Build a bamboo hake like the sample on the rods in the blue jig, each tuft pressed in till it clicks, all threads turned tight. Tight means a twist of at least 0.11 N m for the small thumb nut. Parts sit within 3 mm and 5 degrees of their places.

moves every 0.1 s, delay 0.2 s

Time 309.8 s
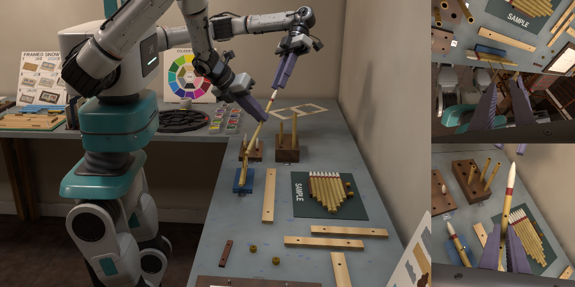C522 R534605562561576525568467434011e481499496 L547588589461577449546468417024e505545650

R487510499489486516500e510512489 L487542525512514484500
R485511499489485517500e519526482 L487543526512515483500
R484512498488485518500e521530487 L487543527513515482500
R483511497488484518500 L488543526513515483500
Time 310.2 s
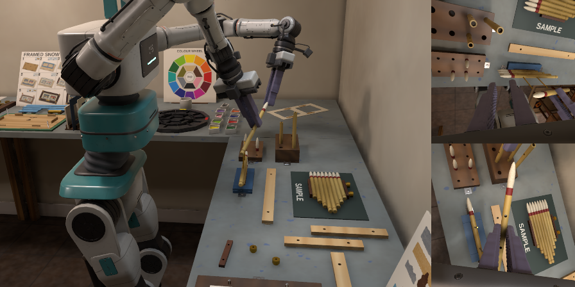C522 R528609561536591520586476455011e482500493 L541606600474592472519477405024e499547661

R484510497489485516500 L489543524511514485500
R486511497489487515500 L491545519510512487500
R490513498492490511500 L494546513507507491500e495510506
R494515499495493506500 L497546507503504496500
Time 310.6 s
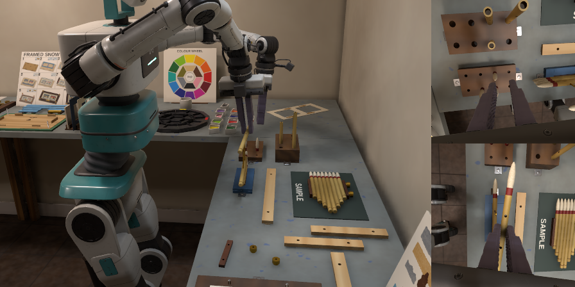C522 R522614559508599507597493479011e491513491 L536626611494600495493494400024e492550670

R497513498498497503500 L499541502501502498500
R499509499 L499535501
R500505500500500500500 L500525500
L500514500
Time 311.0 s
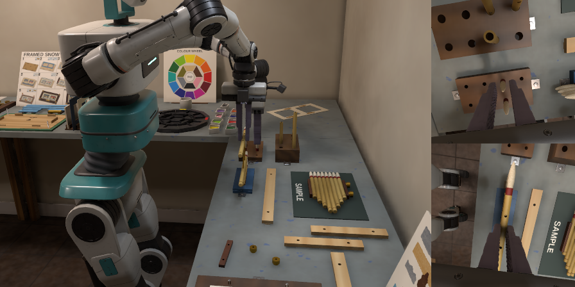C522 R519620559499600501599501487011e495519495 L534645613500600500487500401024e491556671

L500506500
hold
hold
R500501500 L500500500500500500476
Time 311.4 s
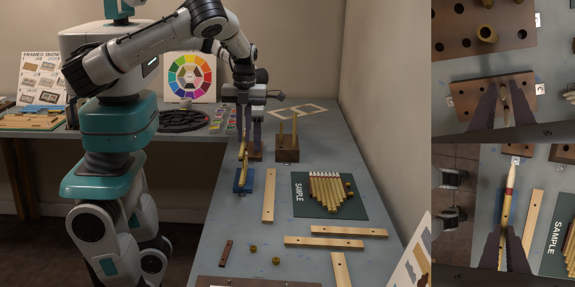C522 R519621559499600501599501487011e495520496 L535651613500600500487500401024e491559670

R500502500
R500505500
R500507500
R500508500
R500509500
